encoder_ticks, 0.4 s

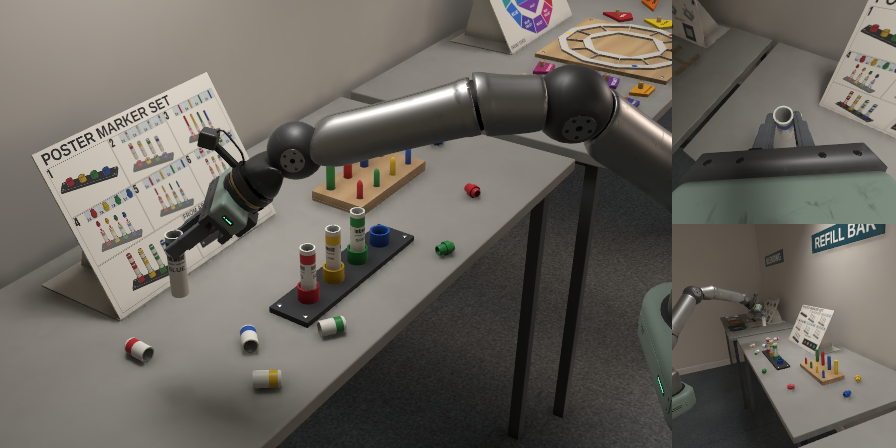R joints -24 46 -25 64 22 24 -5, 845 128 1009, 76 3 -64, 5 -100 1, 25. Torso joints 430. Base. Camera 529 1259 1712, 7 -86 -51, -100 -7 -1
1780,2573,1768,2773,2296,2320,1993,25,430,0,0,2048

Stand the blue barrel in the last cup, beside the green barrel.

1743,2451,1693,2964,2267,2272,2031,0,430,0,0,2048
